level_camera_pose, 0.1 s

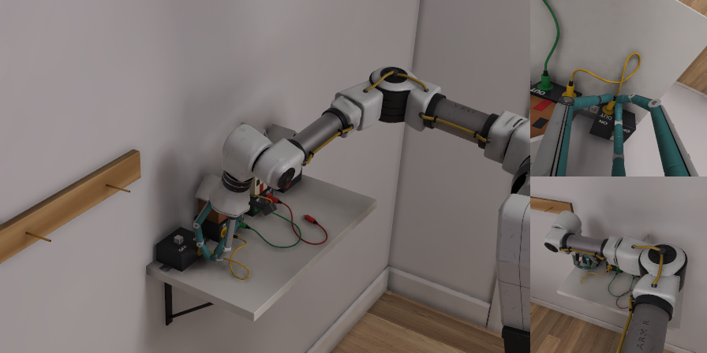R -79 1068 1542, -24 96 15, -63 -4 -77, 4, tips 0 -18 198, 3 -3 199, -3 1 201. Base. Camera 1095, 2 49 87, 100 -3 0
R480767636476596515437496423004t500500500i500500500m500500500 B500500500

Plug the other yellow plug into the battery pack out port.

R479767636475596515437496423013t500508498i485496495m517490492
